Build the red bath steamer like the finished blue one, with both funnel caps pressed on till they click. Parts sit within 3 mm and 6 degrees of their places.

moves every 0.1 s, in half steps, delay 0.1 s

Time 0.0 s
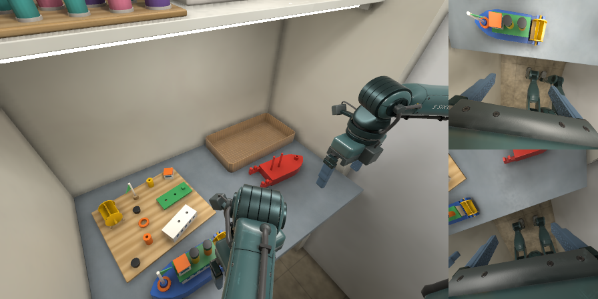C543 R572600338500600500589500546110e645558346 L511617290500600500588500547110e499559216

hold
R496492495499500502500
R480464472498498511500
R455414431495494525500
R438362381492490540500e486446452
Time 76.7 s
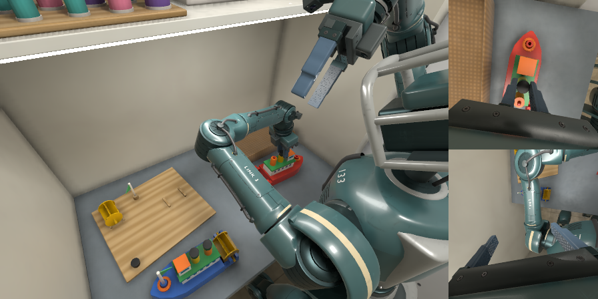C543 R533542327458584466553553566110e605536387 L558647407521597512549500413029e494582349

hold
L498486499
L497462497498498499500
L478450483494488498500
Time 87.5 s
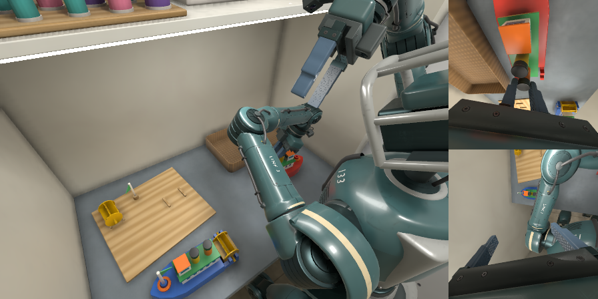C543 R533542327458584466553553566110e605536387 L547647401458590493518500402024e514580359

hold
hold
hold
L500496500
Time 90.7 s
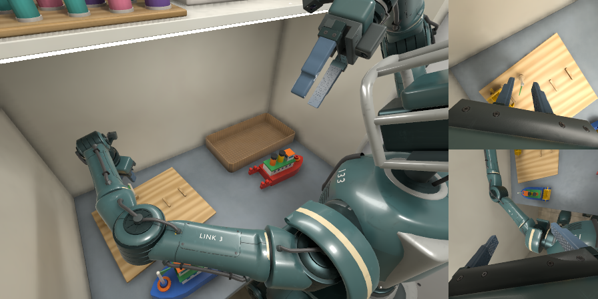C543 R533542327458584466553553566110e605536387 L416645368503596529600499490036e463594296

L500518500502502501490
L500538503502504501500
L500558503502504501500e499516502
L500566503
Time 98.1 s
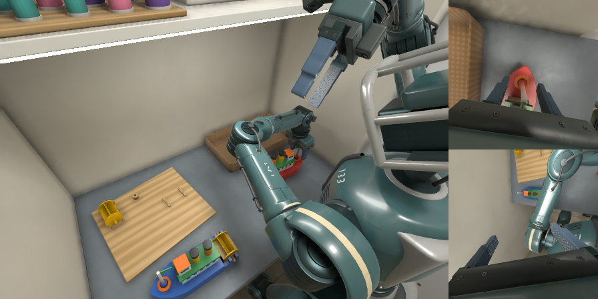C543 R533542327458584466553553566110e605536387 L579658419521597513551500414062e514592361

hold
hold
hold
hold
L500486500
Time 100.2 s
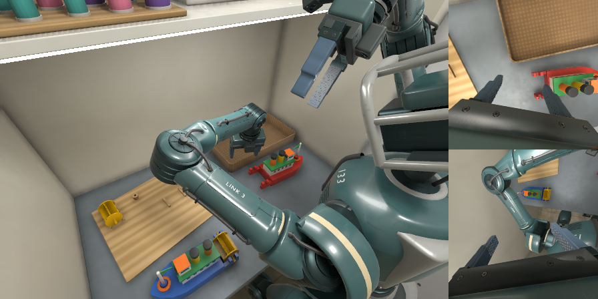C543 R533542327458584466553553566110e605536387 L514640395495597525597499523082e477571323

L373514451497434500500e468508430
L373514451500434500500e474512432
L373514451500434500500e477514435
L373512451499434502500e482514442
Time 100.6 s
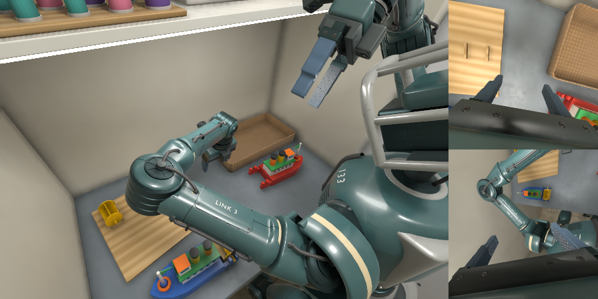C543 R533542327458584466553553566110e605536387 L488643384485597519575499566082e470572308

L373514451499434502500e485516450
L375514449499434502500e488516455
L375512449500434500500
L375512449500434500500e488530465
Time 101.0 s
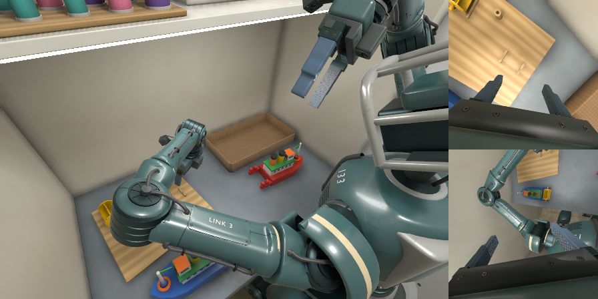C543 R533542327458584466553553566110e605536387 L462646373478597509537499593082e467576297

L376514448500434500500e488534477
L376514448499434502500e492526488
L376514448499434502500e496516502
L377514449499434502500e498512514
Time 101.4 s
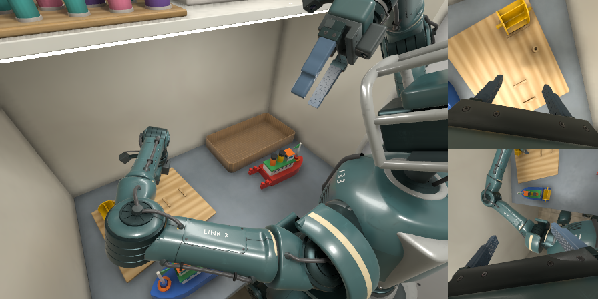C543 R533542327458584466553553566110e605536387 L436648362477597498489500599082e465582292

L379512450500434500500
L386512454502438501500
L399510460500446503500
L421508469499458502500
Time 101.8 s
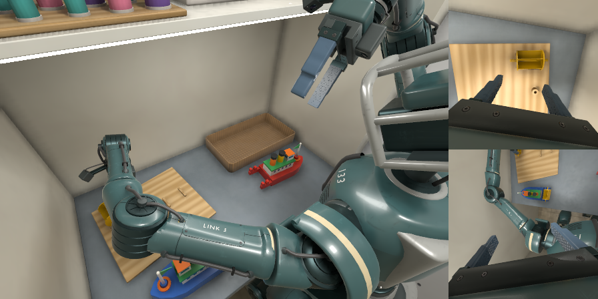C543 R533542327458584466553553566110e605536387 L412651351481597488446500584082e464585296

L445506481500470500500
L467504490502484501500
L487500497500494503500
hold
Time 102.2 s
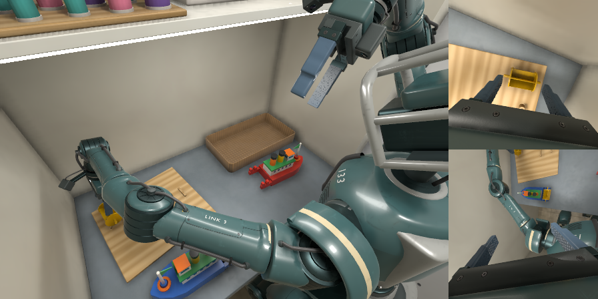C543 R533542327458584466553553566110e605536387 L401652347483597484431500572082e465590305

hold
L499500502500500500500
hold
hold
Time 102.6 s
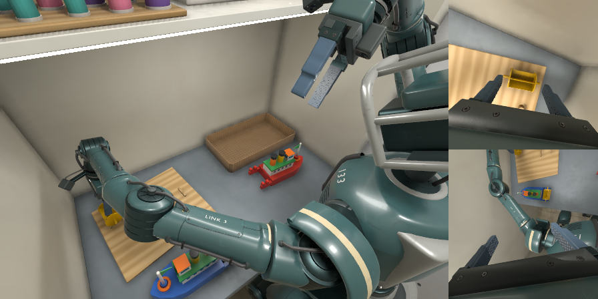C543 R533542327458584466553553566110e605536387 L401652347483597484431500572082e465590305

hold
L502514501
L502530501
L500540500
L499540502
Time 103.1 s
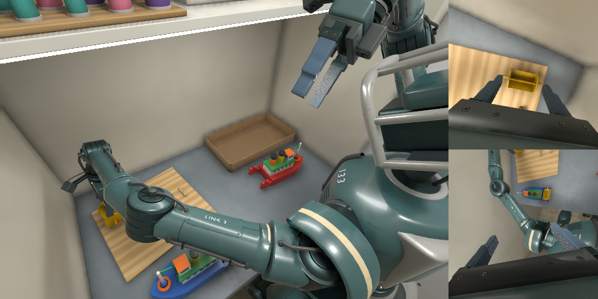C543 R533542327458584466553553566110e605536387 L401656347483597484431500572082e465591305

L499532502
L502522501
L502510501
hold
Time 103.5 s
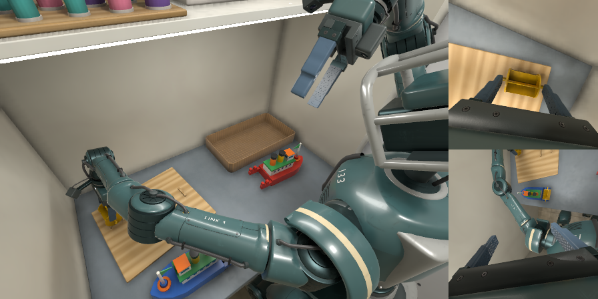C543 R533542327458584466553553566110e605536387 L401662347483597484431500572082e465595306

hold
L500500500501502498493
hold
L498500499500500500500
L500500500500500500493
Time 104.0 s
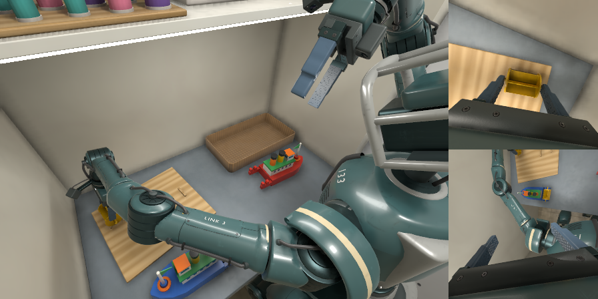C543 R533542327458584466553553566110e605536387 L401662347483597485431500573075e465595306

Le502494501
L500500500500500500493
hold
L500500500500500500493
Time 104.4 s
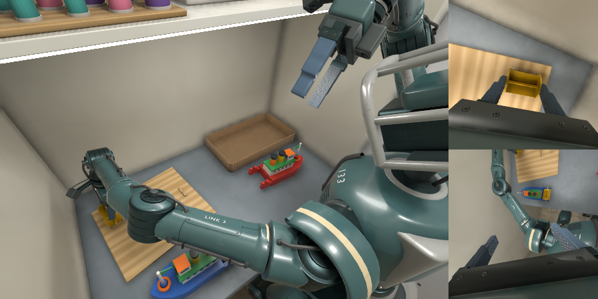C543 R533542327458584466553553566110e605536387 L401662347483597484431500572067e465594306

L502498501
L509480502500508500500
L519462506500520500500
L544462517500540500500
L570476526500558500500
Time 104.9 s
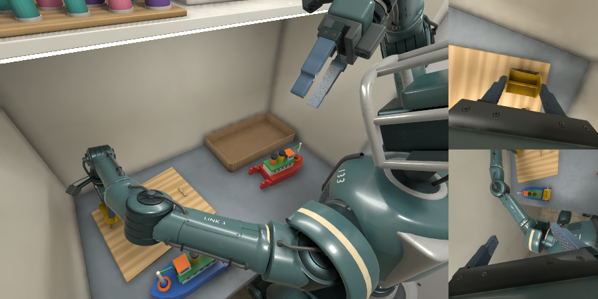C543 R533542327458584466553553566110e605536387 L403658348482597486436500577067e464592303

L595486535500572500500e499468438
L611488541500580500500
L619490543500584500500
L622490543500584497500
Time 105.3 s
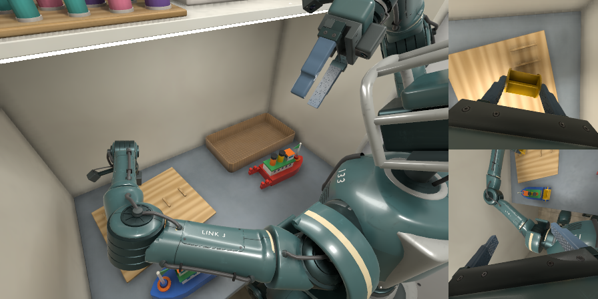C543 R533542327458584466553553566110e605536387 L421654355476597496479499598067e464585291

L624490544500584497500e502492483
L625488545500584500500e502488494
L624490544500584500500e502492504
L624490544501584498500e502492513
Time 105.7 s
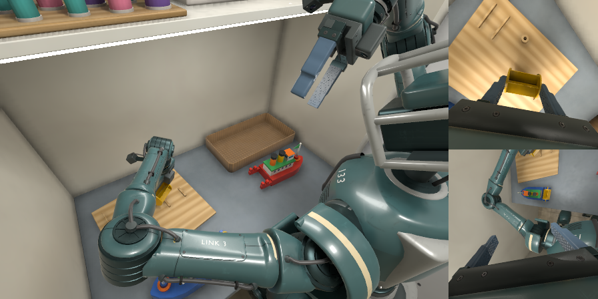C543 R533542327458584466553553566110e605536387 L446652364478597510538499592067e464584286

L625490542500584497500e503488524
L625488542500584500500
L626490541500584500500
L626490541500584500500
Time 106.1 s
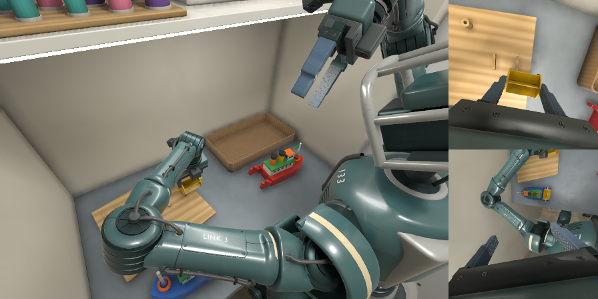C543 R533542327458584466553553566110e605536387 L472650373487597521584499554067e465581290

L626490541498584499500e508486558
L625488540498582499500e513484567
L626488538501582498500e519488575
L626490538501584498500e521494577
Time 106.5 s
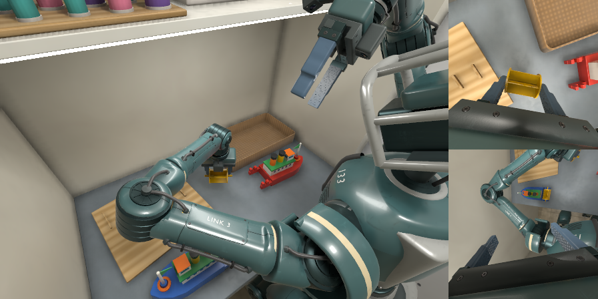C543 R533542327458584466553553566110e605536387 L498647382502597524600499497067e466579302

L623490535500586500500e527500585
L617492533500586500500e531506586
L601502527501582498500e532510576
L582514521501574498500e529520565
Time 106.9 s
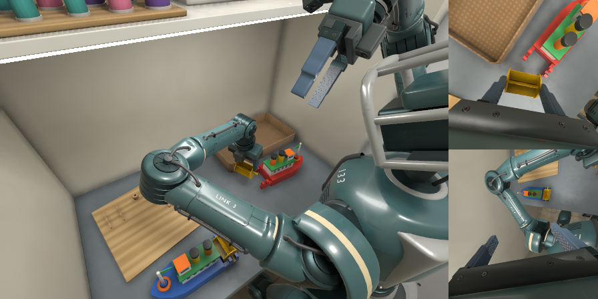C543 R533542327458584466553553566110e605536387 L523645390515597519580499440067e472579320

L553526515500552500500
L527534508500528500500
L509526502500512500500
L503512500
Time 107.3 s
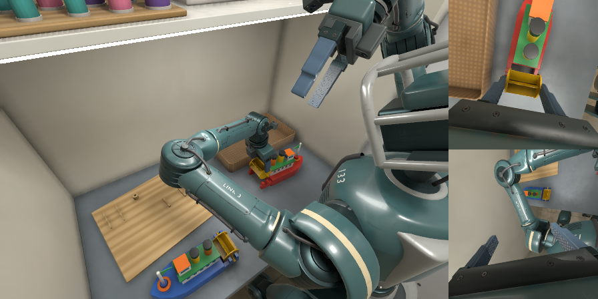C543 R533542327458584466553553566110e605536387 L536650393522597512551499414067e477583330

hold
hold
L497506503502498501500
L498510506
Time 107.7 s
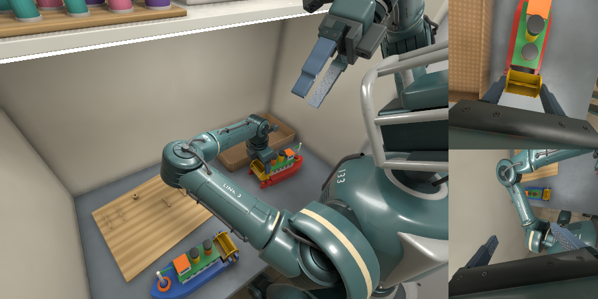C543 R533542327458584466553553566110e605536387 L536652393522597512549499413067e477584331

L499514504
L500516503
L500520500
L500524500
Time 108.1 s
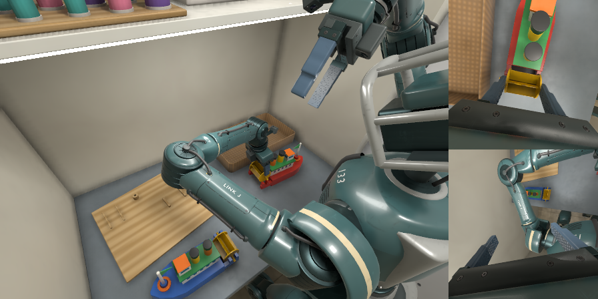C543 R533542327458584466553553566110e605536387 L536655394521597512550500413067e477585332

L499532502
L499536502
L500530500
L500520500
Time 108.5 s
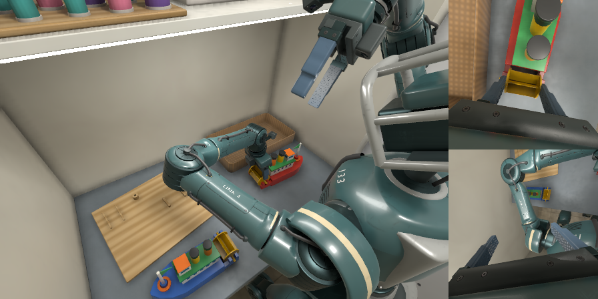C543 R533542327458584466553553566110e605536387 L536661394521597512550500413067e477589333

hold
hold
hold
L500502500500500500511
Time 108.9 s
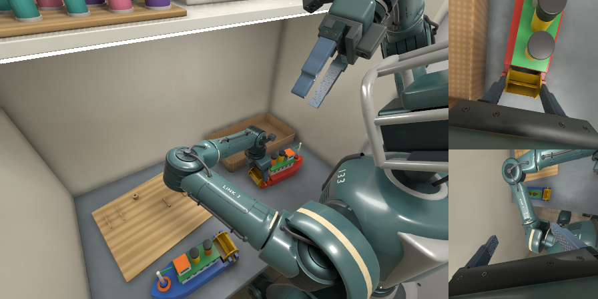C543 R533542327458584466553553566110e605536387 L536663394522597512550500413067e477590333

hold
hold
hold
L500492500e501486498
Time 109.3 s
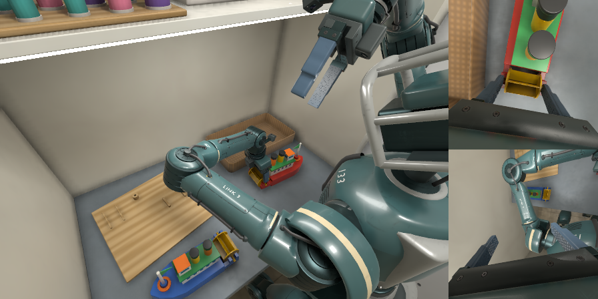C543 R533542327458584466553553566110e605536387 L536663394522597512550500413078e477590333

L500480500
L500464500
L500446500
L500428500
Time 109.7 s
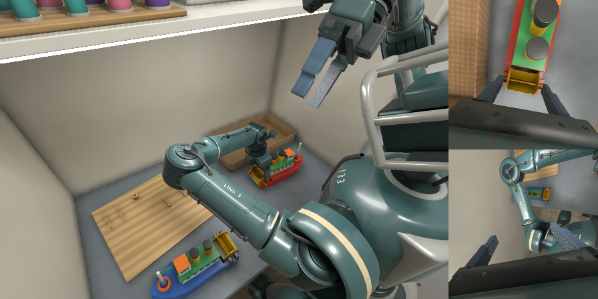C543 R533542327458584466553553566110e605536387 L536658394521597512550500413078e477587332

L500412500
L500406500e503456487
L500406500e506452487
L500418500
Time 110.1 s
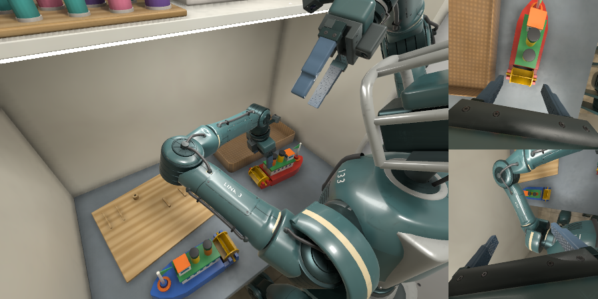C543 R533542327458584466553553566110e605536387 L536640394522597512550500413078e477580330

L500436500
L500458500
L500480500
hold
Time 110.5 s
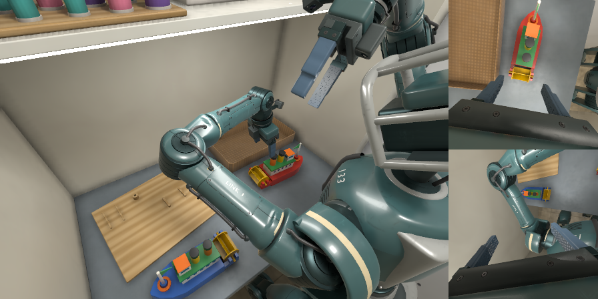C543 R533542327458584466553553566110e605536387 L536628394522597512550500413078e478574328

hold
hold
hold
hold
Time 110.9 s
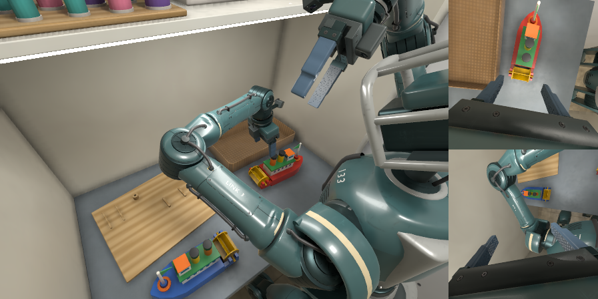C543 R533542327458584466553553566110e605536387 L536627394522597512550500413078e479574328

hold
hold
hold
hold
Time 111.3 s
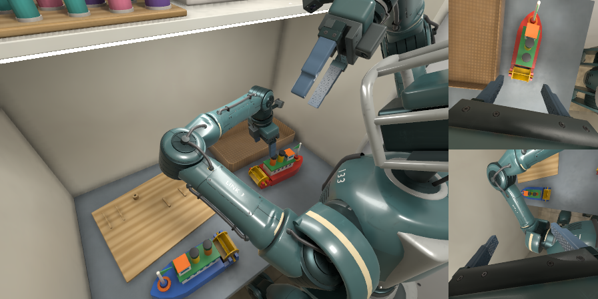C543 R533542327458584466553553566110e605536387 L536628394522597512550500413078e479574328

done
